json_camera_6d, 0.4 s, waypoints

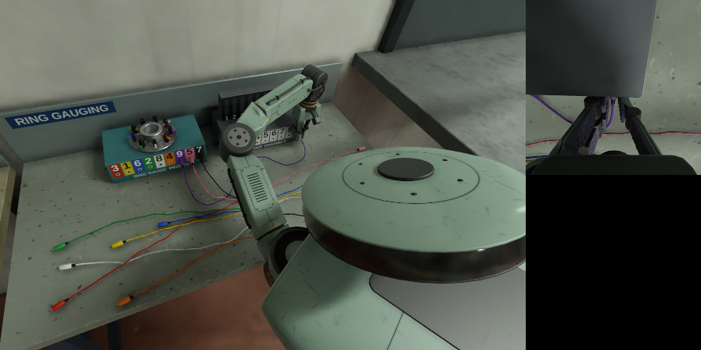R 145 -157 1115, -8 64 76, 91 -27 32, 13. Base. Camera 792, 8 -64 -76
{"arm": {"position": [0.145, -0.157, 1.115], "rotation": [-0.411, -0.717, 0.563, 0.908, -0.268, 0.322], "gripper": 0.013}, "base": [0.000, 0.000, 0.000]}

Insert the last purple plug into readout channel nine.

{"arm": {"position": [0.146, -0.157, 1.111], "rotation": [-0.413, -0.716, 0.563, 0.907, -0.268, 0.325], "gripper": 0.024}, "base": [0.000, 0.000, 0.000]}
